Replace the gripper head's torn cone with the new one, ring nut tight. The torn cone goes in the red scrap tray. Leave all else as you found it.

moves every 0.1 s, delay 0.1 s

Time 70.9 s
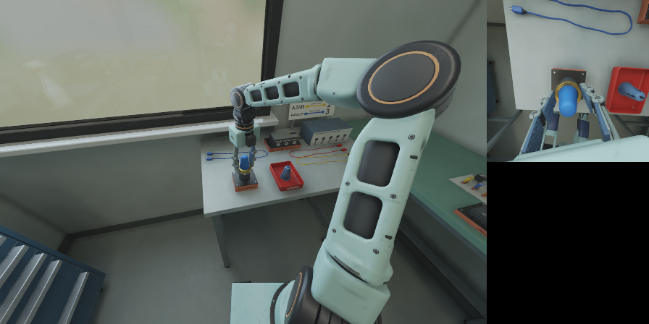C542 R501614373500600500585500552058e554518309

R500500499500512500500
R500500499500526500500
R500500499500539500500
R499501499500549500500
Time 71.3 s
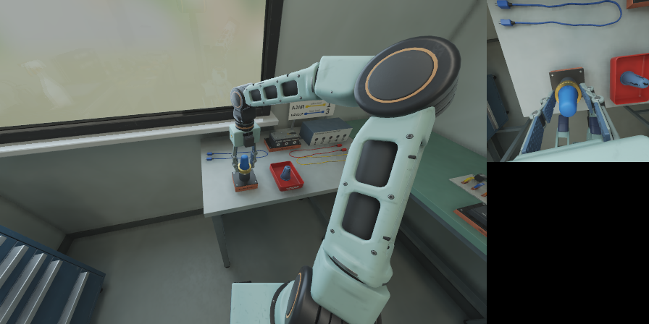C542 R501614373500600500596500528058e553517308

R499501499500552501500
R499501499500552501500
R498501499500553501500
R498501500500553501500
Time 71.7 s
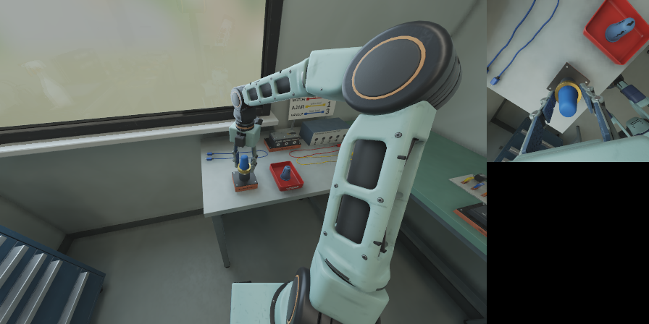C542 R502614373501600500587500451058e546513304

R498501500500554501500
R497501500500553501500
R497501500500552501500
R497501501500552501500
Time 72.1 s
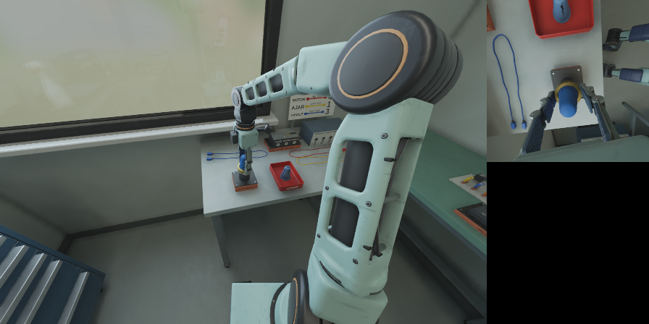C542 R502615373500600500525500403058e540511302

R497501501500554501500
R497501502500553500500
R497501502500553501500
R497501502500553501500
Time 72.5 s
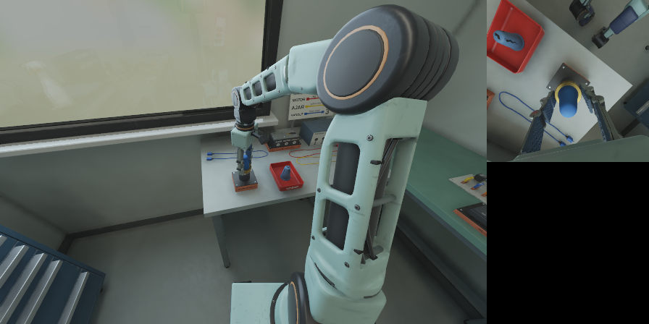C542 R502615373501600500447500415058e535509300

R497501503500554501500
R497501503500552501500
R498501503500553501500
R498501503501554501500
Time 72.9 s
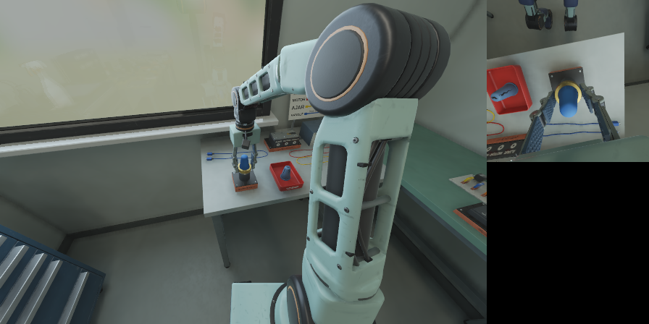C542 R502615372501600499402501480058e531509299

R499501504501553501500e496500498
R499501504501553501500e496500499
R499501504501554501500
R500501503501554500500
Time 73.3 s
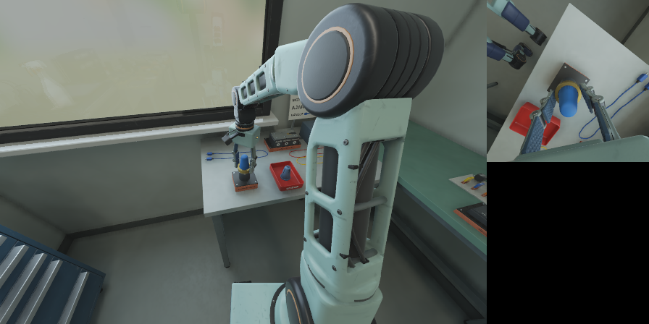C542 R501615373500600499418501557058e528509298

R500501503501554500500
R500501503500552500500
R501501502500553500500
R501501502500553500500
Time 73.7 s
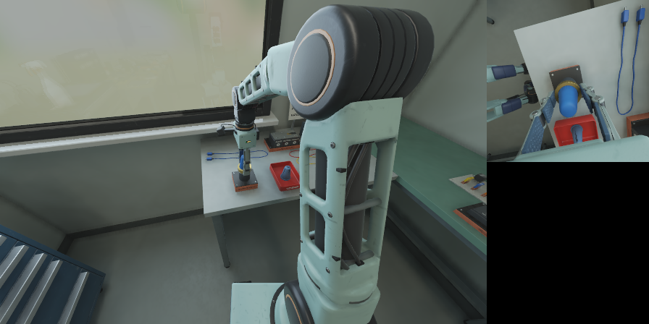C542 R501615373500600500485500599058e525508297

R501501502500554500500
R501501501500552500500
R501501501500546500500
R501501501500541500500
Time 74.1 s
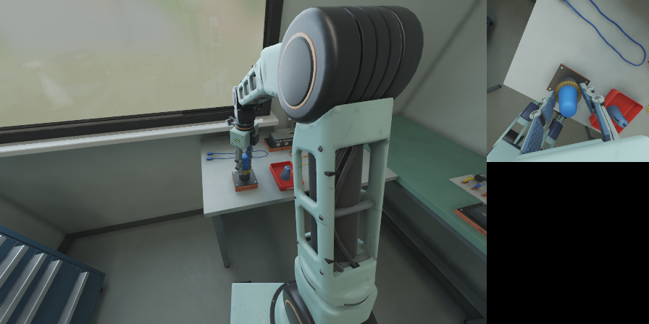C542 R501615373500600500560500580058e521508295

R500501500500533500500
R500501500500527500500
R500501500500521500500
R500501500499517500500
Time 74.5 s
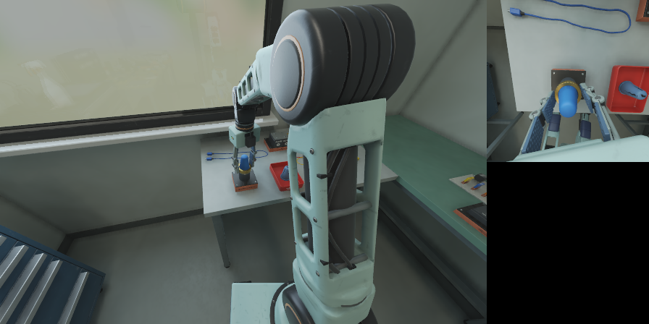C542 R501615373500600500589499546059e519508295

R500501500500509500500
R499501500500503500500
hold
hold
R500501500500501500522
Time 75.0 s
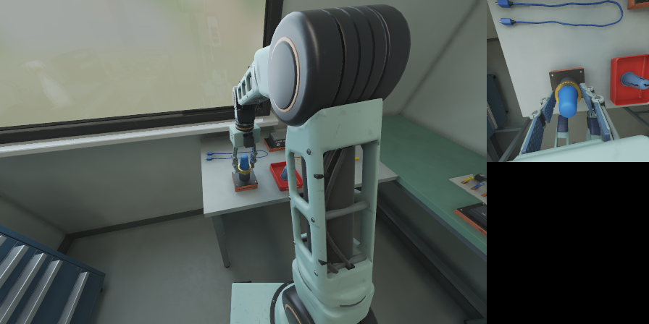C542 R501615373500600500593500536058e519508295

hold
hold
hold
hold
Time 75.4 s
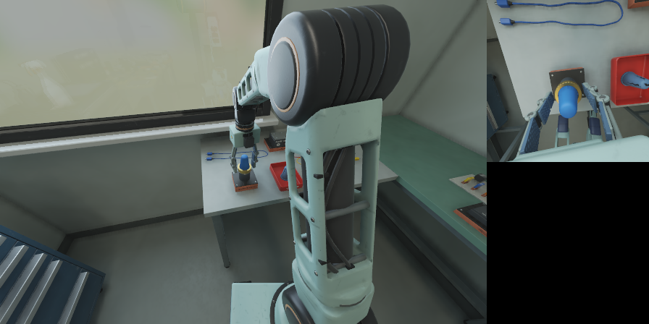C542 R501615373500600500594500535077e519508295

hold
R500496500500499500500
R500489500500498500500
R500478500500496500500
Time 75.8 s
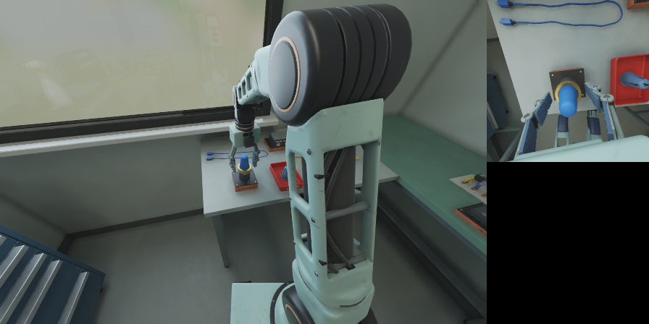C542 R501614373500600500593500536080e519508295

R500468500500493500500
R500461500500492501500
R500457499500491500500
R501457493500489500504
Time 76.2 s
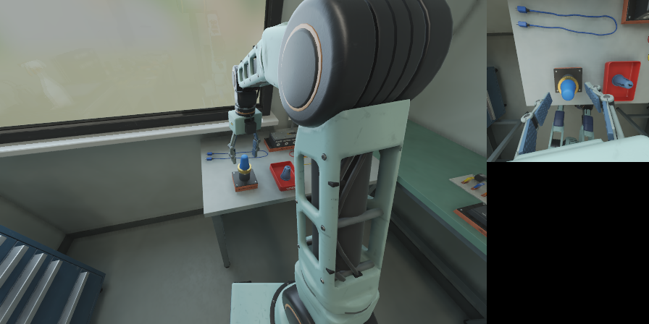C542 R502599373500600500589500545080e521506291

R503462483499487500500
R507469474500487500505
R508477468500488500500
R507485469499490500500
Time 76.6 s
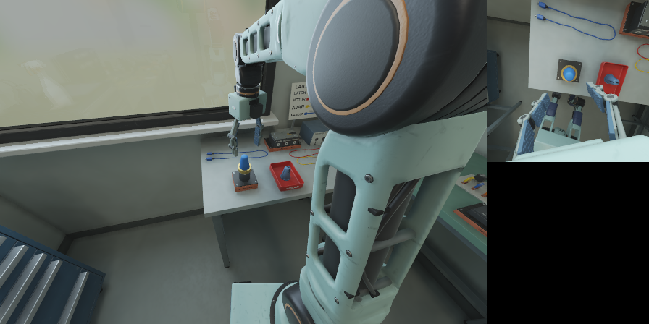C542 R503583364500600501579500561088e525503281

R505491478499493499500
R503495487499495499500
hold
R501500499499500500503
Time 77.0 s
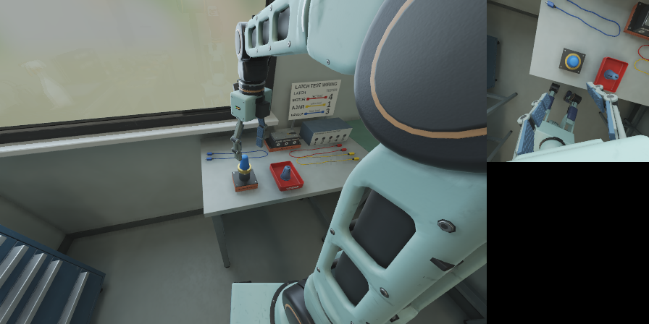C542 R505579356500600500572500569088e528500272

hold
hold
hold
hold
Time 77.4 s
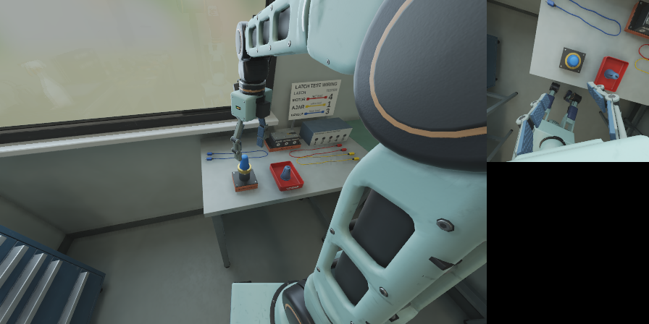C542 R506580356500600500573500569091e528500272

hold
hold
hold
hold
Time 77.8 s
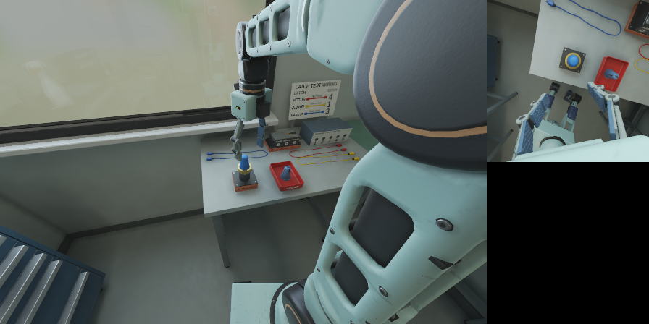C542 R506580356500600500573500569091e528500272

hold
hold
hold
hold
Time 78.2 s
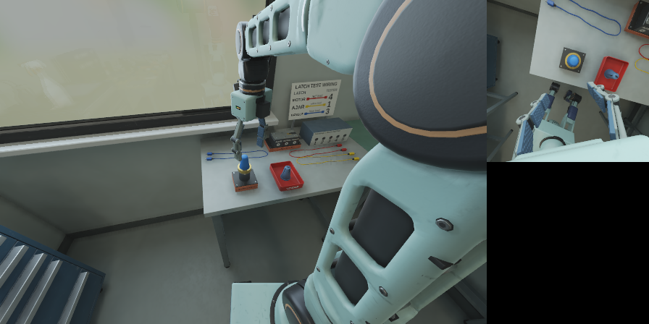C542 R506580356500600500573500569091e528500272

done
